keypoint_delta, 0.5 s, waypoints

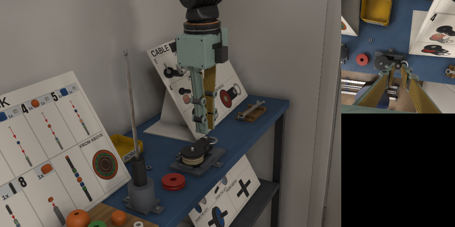R 65 401 899, 0 100 0, 56 0 83, 23. Camera 495, -3 38 92, 100 7 0

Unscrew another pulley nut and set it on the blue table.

R499528500500499500500499500
